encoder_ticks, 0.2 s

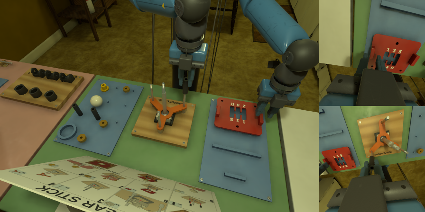R joints -49 3 99 0 -102 49, 325 66 172, 0 0 -100, 0 -100 0, 17. L joints 28 -15 97 0 -81 -28, 299 333 61, 0 0 -100, 0 -100 0, 26. Torso joints 830. Base. Camera 738 123 558, -59 -22 -77, -28 96 -6
1491,2082,3171,2048,890,2605,17,2368,1872,3149,2046,1125,1727,26,830,0,0,2048

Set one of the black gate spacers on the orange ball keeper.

1491,2081,3161,2048,901,2605,9,2368,1872,3149,2046,1125,1727,26,830,0,0,2048
